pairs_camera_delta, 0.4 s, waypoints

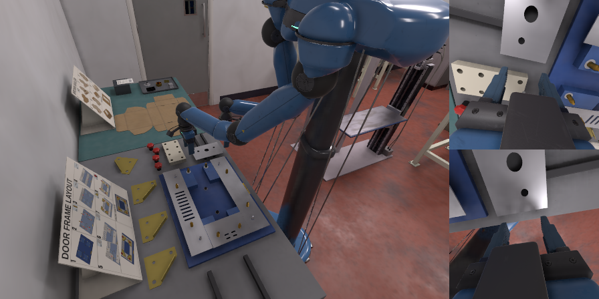R -5 -43 1311, -6 78 63, -41 -59 69, 60. L -183 -7 1228, 1 76 65, 45 58 -68, 60. Base. Camera 861, 3 -77 -64

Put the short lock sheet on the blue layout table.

R: position x=+0 y=+0 z=-1 | L: position x=-3 y=+13 z=+15 rotation rx=+0.3 ry=+1.6 rz=+1.7 | base forward=+0 left=+0 turn_left=+0.0
